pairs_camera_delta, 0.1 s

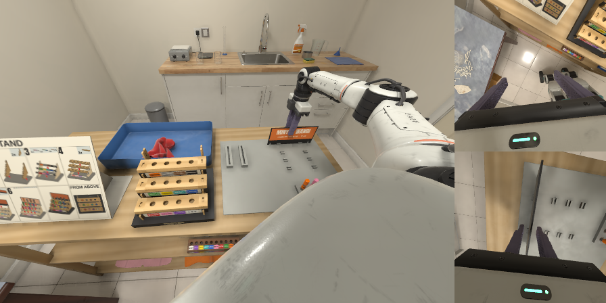R 313 -107 763, 0 71 71, 7 71 -70, 34. L -450 191 145, 0 71 71, 80 -43 43, 128. Base. Head -37 45. Camera 562, 0 -71 -71

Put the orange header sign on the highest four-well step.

R: position x=+0 y=+0 z=+0 rotation rx=+0.0 ry=-0.2 rz=+0.2 | L: position x=+0 y=+0 z=+0 | base forward=+0 left=+0 turn_left=+0.0
